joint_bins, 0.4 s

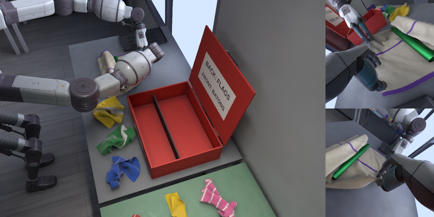R joints 110 24 -87 58 116 -65 -65, 885 -35 78, 0 1 -100, 0 100 1, 0, tips 23 54 150, 30 72 154, 6 68 152. L joints 110 26 -95 47 129 -68 -82, 910 157 29, 0 -1 -100, 1 100 -1, 67, tips 21 -14 153, 30 -102 154, 6 -102 155. Torso joints 403. Base. Camera 587 -1238 1254, 20 59 -78, 95 -32 0

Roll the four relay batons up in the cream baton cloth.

128 126 128 127 127 128 129 0 128 128 128 128 128 128 128 128 128 127 128 128 128 128 128 127 144 128 128 128 128 128 128 128 128 128 128 128 128 128
